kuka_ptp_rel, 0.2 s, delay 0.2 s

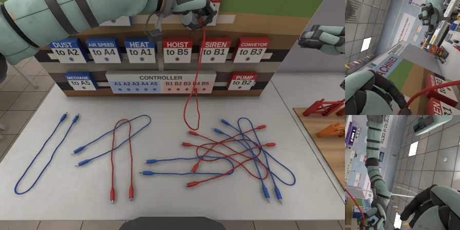R joints -52 123 49 90 16 85 -10, 507 -276 345, 64 73 -24, -51 63 58, 7, tips 15 25 90, 15 54 92, 5 36 62. L joints 104 44 -68 83 114 -32 -18, 608 -84 331, 41 -45 -79, -10 84 -53, 0, tips 16 -32 90, 17 -45 91, 6 -37 53. Torso joints 178. Base. Head 0 41. Camera 181 -2 506, 60 0 -80, 0 -100 0

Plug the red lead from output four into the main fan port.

R: PTP_REL {A1 -0.03, A2 0.13, A3 0.00, A4 -0.07, A5 0.08, A6 -0.03, A7 0.00}
L: PTP_REL {A1 -0.74, A2 0.21, A3 0.65, A4 -0.23, A5 0.68, A6 -0.48, A7 -1.10}
L: GRIP(0.1)
